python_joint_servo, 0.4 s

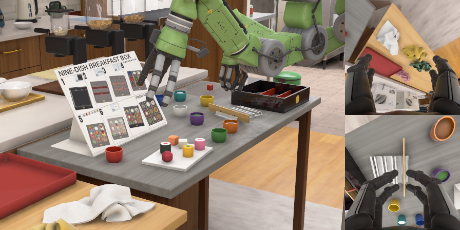R joints 3 -13 57 68 122 146 48, 484 -216 122, 0 0 -100, 32 95 0, 16, tips 19 -16 146, 18 16 147, -18 16 146, -18 -15 146. L joints 74 -10 81 64 128 153 3, 254 634 321, 27 26 -93, -69 72 0, 126, tips 18 74 147, 18 -74 147, -18 -74 147, -18 74 147. Torso joints 788. Base. Camera -494 1686 642, 53 -80 -28, -84 -55 0
right.servo_j([0.047, -0.221, 0.990, 1.182, 2.121, 2.542, 0.834])
right.gripper.move(0.016)
right.move_thumb(0.019, -0.016, 0.146)
right.move_index(0.018, 0.016, 0.147)
right.move_middle(-0.018, 0.016, 0.146)
right.move_ring(-0.018, -0.015, 0.146)
left.servo_j([1.295, -0.176, 1.415, 1.109, 2.231, 2.669, 0.044])
left.gripper.move(0.126)
left.move_thumb(0.018, 0.074, 0.147)
left.move_index(0.018, -0.074, 0.147)
left.move_middle(-0.018, -0.074, 0.147)
left.move_ring(-0.018, 0.074, 0.147)
torso.move(0.788)
base.move(0.000, 0.000, 0.000)

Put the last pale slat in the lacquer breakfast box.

right.servo_j([0.034, -0.213, 0.987, 1.176, 2.118, 2.551, 0.846])
